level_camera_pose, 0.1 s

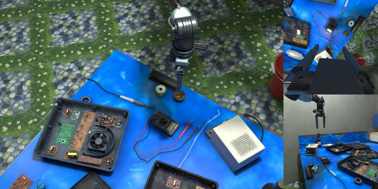R 101 903 644, 1 100 -2, 19 2 98, 80. Camera 1916, -3 84 54, 100 4 0
R525726411501600498519502598080

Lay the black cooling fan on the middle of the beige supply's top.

R522724408500600495513505599080
